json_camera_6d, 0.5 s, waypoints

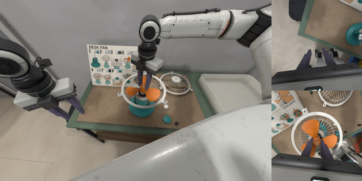R 42 -28 482, 0 63 78, 75 52 -42, 34. L -259 97 383, 0 62 78, 91 -33 27, 49. Base. Head -21 51. Camera 581, 0 -63 -78
{"right": {"position": [0.042, -0.028, 0.482], "rotation": [0.664, -0.580, 0.471, 0.748, 0.518, -0.416], "gripper": 0.034}, "left": {"position": [-0.259, 0.097, 0.383], "rotation": [-0.425, -0.707, 0.565, 0.905, -0.331, 0.266], "gripper": 0.049}, "base": [0.000, 0.000, 0.000], "head": [-0.367, 0.895]}

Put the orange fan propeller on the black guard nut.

{"right": {"position": [0.042, -0.021, 0.491], "rotation": [0.657, -0.588, 0.471, 0.754, 0.512, -0.413], "gripper": 0.024}, "left": {"position": [-0.259, 0.097, 0.383], "rotation": [-0.425, -0.709, 0.563, 0.905, -0.339, 0.257], "gripper": 0.049}, "base": [0.001, 0.000, 0.000], "head": [-0.367, 0.891]}
